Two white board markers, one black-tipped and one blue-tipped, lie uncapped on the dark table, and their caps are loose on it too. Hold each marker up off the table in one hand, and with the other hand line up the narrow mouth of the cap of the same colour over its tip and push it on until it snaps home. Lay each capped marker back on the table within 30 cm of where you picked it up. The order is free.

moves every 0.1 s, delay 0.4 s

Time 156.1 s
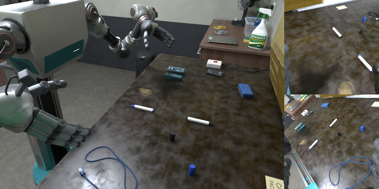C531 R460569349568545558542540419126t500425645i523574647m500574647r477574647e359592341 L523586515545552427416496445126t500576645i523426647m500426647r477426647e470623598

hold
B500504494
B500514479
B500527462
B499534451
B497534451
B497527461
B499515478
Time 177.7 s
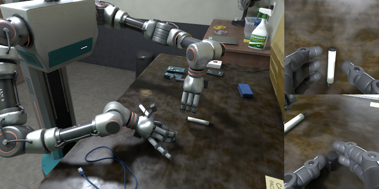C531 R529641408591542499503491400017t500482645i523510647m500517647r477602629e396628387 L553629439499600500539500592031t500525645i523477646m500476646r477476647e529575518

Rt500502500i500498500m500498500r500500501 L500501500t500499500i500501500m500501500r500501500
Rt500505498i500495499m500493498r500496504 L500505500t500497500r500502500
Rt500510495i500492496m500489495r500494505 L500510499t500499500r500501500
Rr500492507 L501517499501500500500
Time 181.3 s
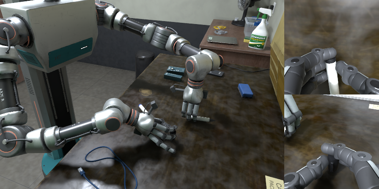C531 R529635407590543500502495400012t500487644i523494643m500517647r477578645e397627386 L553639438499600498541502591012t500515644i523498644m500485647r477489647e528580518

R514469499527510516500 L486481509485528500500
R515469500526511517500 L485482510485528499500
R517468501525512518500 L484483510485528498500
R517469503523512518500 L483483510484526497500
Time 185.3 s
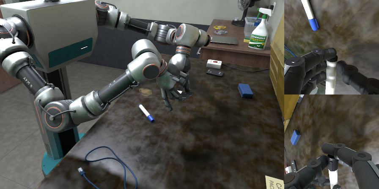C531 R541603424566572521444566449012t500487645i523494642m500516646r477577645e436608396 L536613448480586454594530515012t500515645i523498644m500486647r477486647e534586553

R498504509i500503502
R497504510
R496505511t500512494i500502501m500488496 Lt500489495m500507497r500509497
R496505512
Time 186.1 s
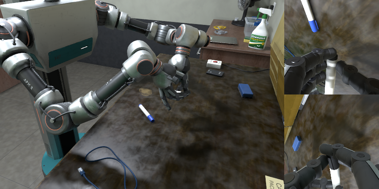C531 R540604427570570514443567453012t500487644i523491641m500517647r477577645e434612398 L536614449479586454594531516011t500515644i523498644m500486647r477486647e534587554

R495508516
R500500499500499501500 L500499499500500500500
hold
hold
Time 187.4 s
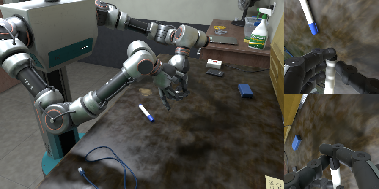C531 R540605428570570514442567453012t500488644i523491641m500518647r477577645e434612398 L535615450479587455594531515011t500514644i523497644m500485647r477485647e534587554

R497505510i500503502
R497506512
R496506513
R496506514
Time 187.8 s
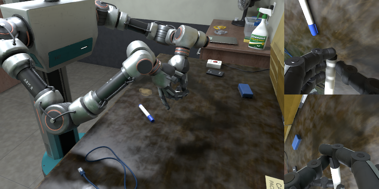C531 R539605429570570514443567452012t500488644i523491640m500518647r477577645e434613398 L535616450479587455594531515011t500514644i523497645m500485647r477485647e534587555

R496507514
R495508515
R495509517
R495509518
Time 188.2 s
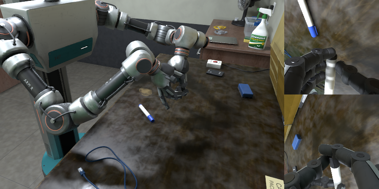C531 R539605430571569513443567453012t500488644i523490640m500518647r477577645e434614399 L535616451479587456594531515011t500514644i523497645m500485647r477485647e533587555

R495510518
R501501499500499501500 L500499500500500500500
hold
hold
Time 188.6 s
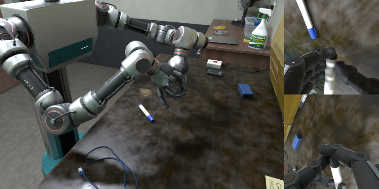C531 R538606431571569513443567453012t500488644i523489639m500518647r477577645e434614399 L535617452479587456594531515011t500514644i523496645m500485647r477485647e533588556

R500501501501499500500i500501501 L501499498
L501499498
hold
R499501501500499501500
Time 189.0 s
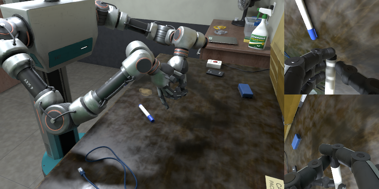C531 R539606431571570513443567453011t500489644i523491640m500517647r477577645e434614399 L534618452479587456594530515011t500514644i523496645m500485647r477486647e533588557

R500500500
R500500500
R500500499
R500500499t500506497i500501500m500491497
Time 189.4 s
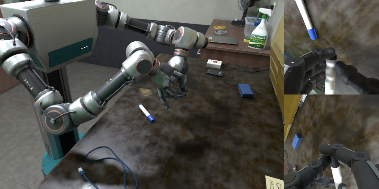C531 R539606431570570514443567453010t500489644i523491640m500517647r477577645e434614399 L535618452479587456594530515011t500514644i523496645m500485647r477486647e533588556

R500499499t500501500i500501500m500498500
R501499499t500499500m500501500
R501499498t500499500i500502500m500501500
Rt500498499i500502500m500502499
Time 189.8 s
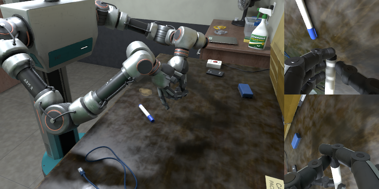C531 R539606430570570515443567452010t500489644i523491641m500517647r477577645e434613398 L535617452479587456594530515011t500514644i523496645m500485647r477486647e533588556

R500499498t500497500i500504501r500502499 Lr500508497
Rt500490500i500519504m500507499r500513493 Lt500494498i500501500m500506498r500505498
Rt500488501i500526505m500509500r500516491
Ri500524504m500506500r500516490
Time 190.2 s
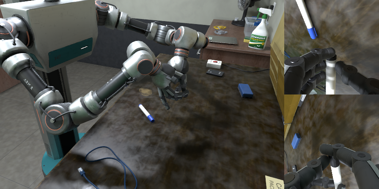C531 R539606430570570515443567452013t500488644i523492640m500519647r477577645e434613398 L535617452479587456594530515011t500514644i523496645m500485647r477487647e533588556

Rt500494501i500516503m500501500r500513491 Lt500493497
Rm500498500r500510492
Ri500505501m500497500
R501500498501499501500
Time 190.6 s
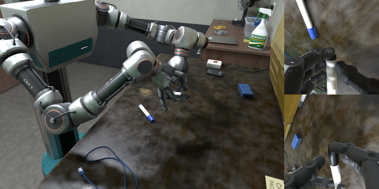C531 R539605429570570515443567452029t500479644i523511644m500526647r477590639e434613398 L535617452479587456594531515012t500514644i523495645m500485647r477487647e533588556

R502501497502499501500r500502498
R504503496503498502500
R506505497504497503500
R507506499504497503500
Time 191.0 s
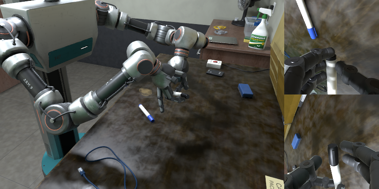C531 R539605429570570515443567452031t500475645i523522647m500525647r477601631e434613398 L535617452479587456594531515012t500514644i523495645m500485647r477487647e533588556

R505506500503498502500
R503504500
R501503501
hold
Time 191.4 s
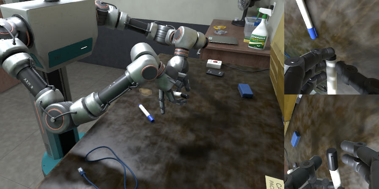C531 R541607428566572521442567454031t500475645i523523647m500524647r477602629e435612398 L535617452479587456594531515012t500514644i523495645m500485647r477487647e533588556

hold
Rt500501500i500499500m500499500
Rt500505500i500495500m500495500
hold
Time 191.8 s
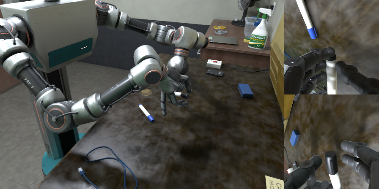C531 R543609428565572523442567454031t500475645i523523647m500524647r477602629e436611399 L535617452479587456594531515012t500514644i523495645m500485647r477487647e533588556

Rt500505500i500495500m500495500
Rt500505500i500495500m500495500
Rt500505500i500495500m500495500
Rt500505500i500495500m500495500
Rt500499500i500495500m500498500
Rt500499500i500495500m500500499
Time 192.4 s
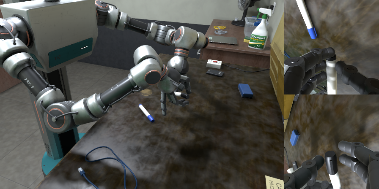C531 R543609428565572523442567454022t500480645i523519647m500519647r477602629e436612399 L535617452479587456594531515012t500514644i523495645m500485647r477487647e533588556

Ri500495500
Ri500495500
Ri500495500 Lt500492497r500504499
Rt500501500i500497500
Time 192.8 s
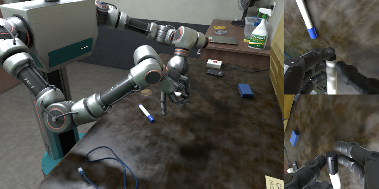C531 R543609428565572523442567454016t500483645i523513647m500516647r477602629e436612399 L535617452479587456594531515012t500514644i523495645m500485647r477487647e533588556

Rt500505499i500498499m500497500r500499501
Rt500508498i500496498m500495499r500496503
Rt500509497i500495497m500493498r500494505
Rm500492497r500494505
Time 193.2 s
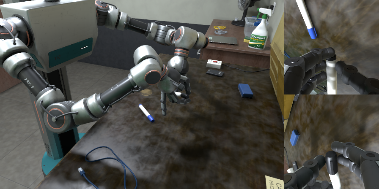C531 R543609428565572523442567454017t500481645i523508647m500517646r477602629e436612399 L535617452479587456594531515012t500514644i523495645m500485647r477487647e533588556

Rt500507497i500497499m500491497r500494505
Rr500493505
Rt500506498r500493504
Rr500493504
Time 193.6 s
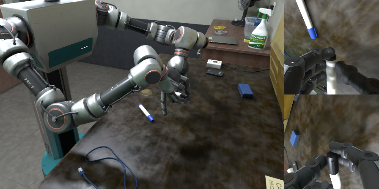C531 R543609428565572523442567454014t500485645i523504645m500517647r477599632e436612399 L535617452479587456594531515012t500514644i523496645m500485647r477487647e533588556

Rm500490497r500493504
hold
Rr500494503
Rr500495503
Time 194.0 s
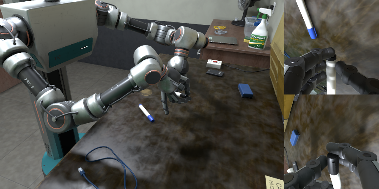C531 R543609428565572523442567454013t500486644i523501644m500516647r477591638e436612399 L535617452479587456594531515012t500514644i523496645m500485647r477487647e533588556

hold
Rr500496502
Rr500496502
hold
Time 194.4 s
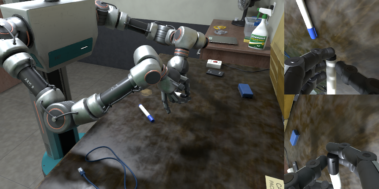C531 R543609428565572523442567454013t500486644i523501644m500516647r477584641e436612399 L535617452479587456594531515012t500514644i523496645m500485647r477487647e533588556

hold
hold
hold
hold
hold
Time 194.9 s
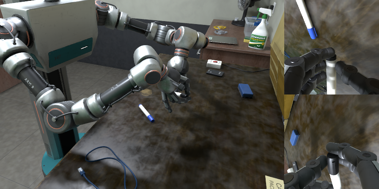C531 R543609428565572523442567454013t500486644i523501644m500516647r477578645e436612399 L535617452479587456594531515012t500514644i523496645m500485647r477487647e533588556

R500500501499499500500
R501499501494497499500 L500500500500499500500
R500499502491497498500 L500500500499498501500
R499499503494500497500 L500500501499497501500
R499501504498503497500 L500500501499496501500
R498502504499505497500 L500500500499496502500t500491496m500505499r500505498
R498503505499506497500 L500500499499496502500t500490496m500506499r500507498
R498503505499506497500e497508507 L501499499499495501500t500489495m500507498r500508497
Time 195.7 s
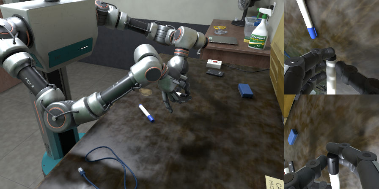C531 R543609429566573520444564447013t500486644i523501644m500516647r477578645e436610398 L535617452479587456594531516012t500514644i523496645m500485647r477486647e533588556

R497502506499504498500i500499500m500489496 L501499500499495501500t500489495i500502499m500508497r500509497
R497502506500502499500 Lr500510496
R498502505500501500500 Li500501500
R498502504
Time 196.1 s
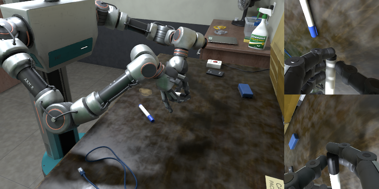C531 R542609430570570513444566449013t500486644i523501644m500516647r477578645e435613399 L534618452479586454592534521012t500514644i523496645m500484647r477485648e533589558

hold
L501498497499499500500
hold
R498502505
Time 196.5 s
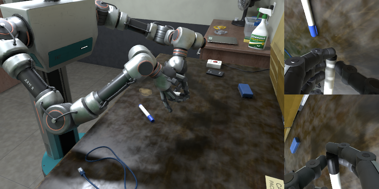C531 R542609431573568509443566451013t500485644i523500644m500516647r477578645e434615400 L534618453480586453591534525011t500513644i523497645m500484647r477485648e533589559

R498503507
R497504508
R496504509 L502497497
R495504510t500508497m500493498 Lt500491496i500502499
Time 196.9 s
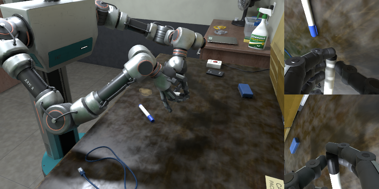C531 R542609431573568508443566451013t500485644i523500644m500516647r477578645e434615400 L534618453480586452591534525011t500513644i523497645m500484647r477485648e533589559

R495504512
R495505512
R495506513
R494506514
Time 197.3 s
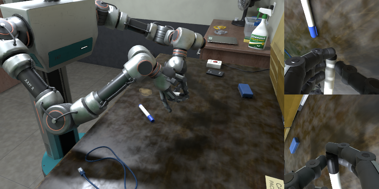C531 R541610432573568508443566451013t500485645i523500644m500515647r477578645e434615400 L534618453480586453591534525011t500513644i523497645m500484647r477485648e533589560

R494507516
R494507517
R493507518
R493508519
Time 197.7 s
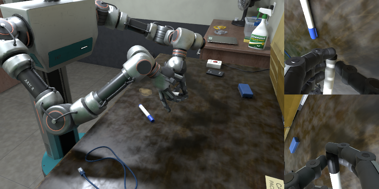C531 R541610433573568507443566451013t500486644i523500644m500516647r477578645e433616401 L534619454480586453591534525011t500513644i523497645m500484647r477484648e533589560

R500500500500500500500 L500500500500500500500
R501499499501499501500
R500500501
Rm500491497
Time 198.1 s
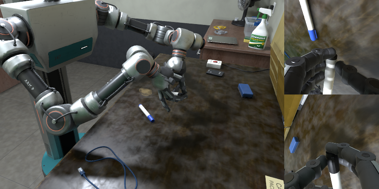C531 R540610434573568507443566451013t500486644i523500644m500516647r477578645e433616401 L533619455480586454591534524011t500513644i523497645m500484647r477484648e532589561

hold
hold
R500500501501499500500
R501500500501499501500t500503499m500496499
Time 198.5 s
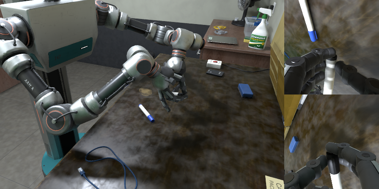C531 R540610433573568508443566451013t500486644i523500644m500516647r477578645e433616401 L533620455480586454591534524011t500513644i523497645m500484647r477484648e532589561

R501499499t500499500m500501500
R501498498i500501500
Rt500498500i500502500m500501500
R501499498t500498500i500503500m500502500
R501499498t500497499i500505500m500503499
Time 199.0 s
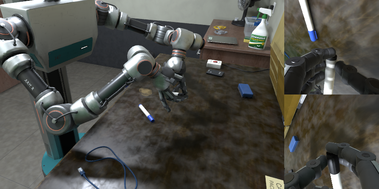C531 R541610433572569509443566451013t500486644i523500644m500517647r477578645e433615400 L533620455480586454591534524011t500513644i523497645m500484647r477484648e532589561

R500498498t500490500i500517502m500508499r500511494
R498496496t500485500i500523502m500512499r500514492 Lt500494498i500501499m500506498r500505498
R496491492500500501500t500482501i500525502m500516500r500514492
R495486487499500503500t500481500i500524501m500517500r500512492 L500500500
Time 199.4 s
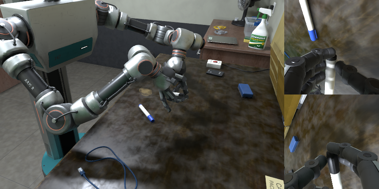C531 R541610432572569509443566451018t500483645i523502644m500519648r477578645e434615400 L533619454480586454591534524011t500513644i523496645m500485647r477486647e532589561

R491481482497502508500t500483500i500521500m500516500r500509493 L501504504503498500500
R488479478496503514500t500489500i500514500m500509500r500508494 L503508507508496499500
R484483476495503516500m500503500e511460476 L511513502514493498500
R482489477495503515500e504459471 L518518495519489498500
